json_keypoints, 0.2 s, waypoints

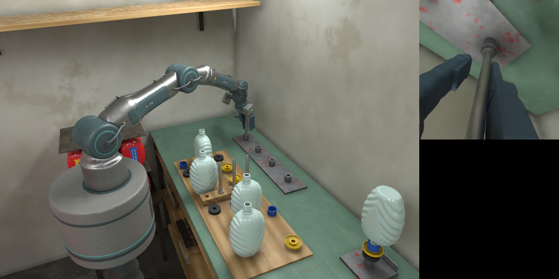R 770 344 93, 24 11 -96, -41 91 0, 28. Base. Camera 66 -1010 867, 30 82 -49, 93 -37 -5
{"arm": {"points": [741.1, 331.2, 208.4, 780.1, 322.2, 92.8, 760.6, 366.0, 92.7]}, "base": [0.0, 0.0, 0.000]}

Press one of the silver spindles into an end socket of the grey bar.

{"arm": {"points": [740.5, 330.2, 209.5, 779.0, 322.4, 93.5, 759.5, 366.3, 94.1]}, "base": [0.1, 0.0, 0.000]}
